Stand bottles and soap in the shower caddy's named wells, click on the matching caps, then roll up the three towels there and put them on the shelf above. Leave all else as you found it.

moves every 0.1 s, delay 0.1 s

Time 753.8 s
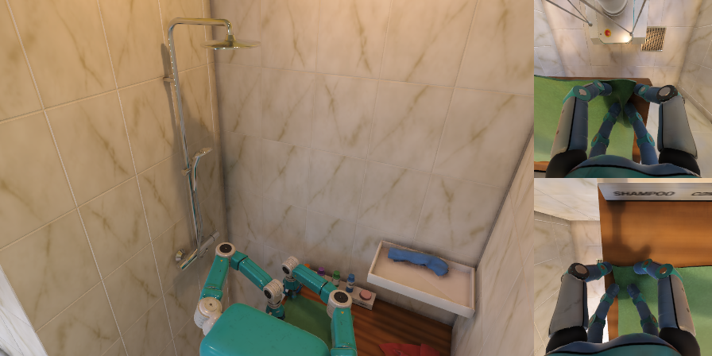C530 R537833545507599513528511404042t500470623i530500623m500525623r475500623e577781481 L513835501506600497404505473028t500529623i529500623m500487625r489500624e454773548

R499496500t500499500
R499497499501500499500
R499498499
hold
hold
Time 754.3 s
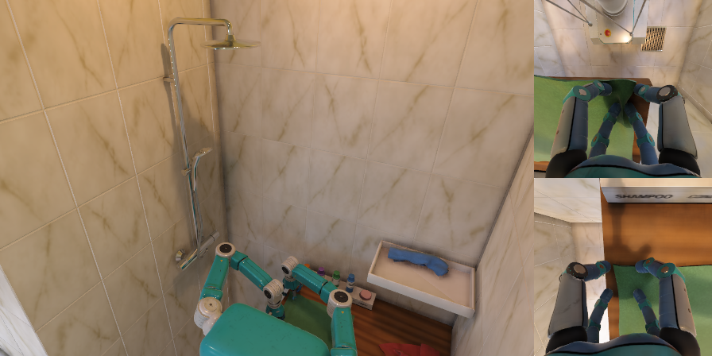C530 R537833545508599514528512405049t500469623i532500623m500531623r469500624e577780481 L513835501506600497404505473028t500529623i529500623m500487625r489500624e454773548

hold
R499500499
R499502499
R499504500
R500505500
R500504499
R500503499
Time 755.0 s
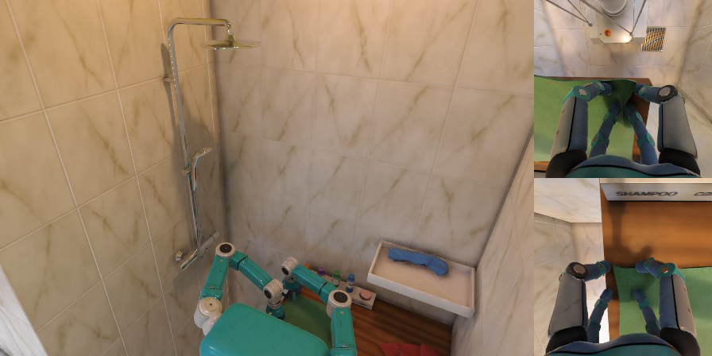C530 R537834545508599514528511405049t500469623i532500623m500531623r469500624e577782481 L513835501506600497404505473028t500529623i529500623m500487625r489500624e454773548

R499503500
hold
hold
hold
Rm500496501r504500501
hold
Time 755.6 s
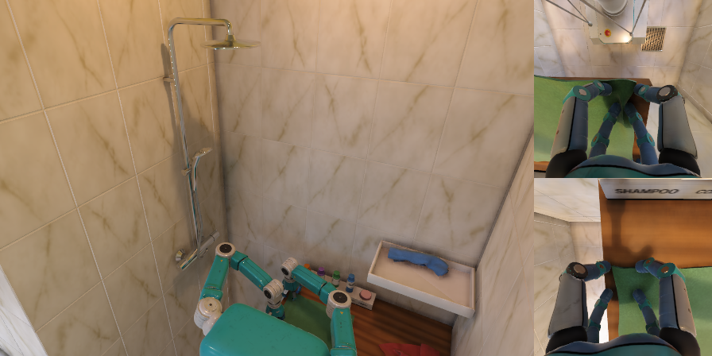C530 R537835545508599514528511405048t500469623i532500623m500530622r470500624e576782481 L513835501506600497404505473028t500529623i529500623m500488625r489500624e454773548

Rm500496501r504500501
Rm500496501r504500501 L500499500
Rm500496501r504500501
Rm500496501r504500501
Rm500496501r504500501
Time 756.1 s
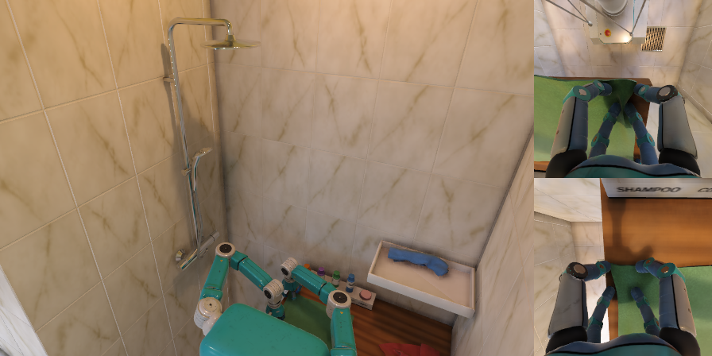C530 R536835545508599514528511405042t500469623i532500623m500524624r475500625e576782481 L513835501506600497404505473028t500529623i529500623m500488625r489500624e454773548

Rm500496501r504500501
R502503501m500496501r504500501
Rm500496501r504500501
hold
Rm500496500r504500500
Rm500496500r505500500
hold
Rm500496500
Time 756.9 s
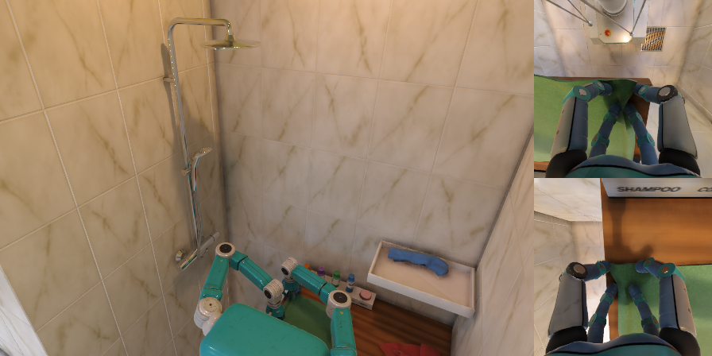C530 R536834545508599514528511405038t500469623i532500623m500521625r481500627e577782481 L513835501506600497404505473028t500529623i529500623m500488625r489500624e454773548

Rm500496500r503500500
Rm500496500r503500500
R502503501m500496500
R502502501m500496500
Rm500496500r502500499
R502501501m500495500r503500499
hold
R501500500m500495499
Rm500494498r502500500
Rm500493498
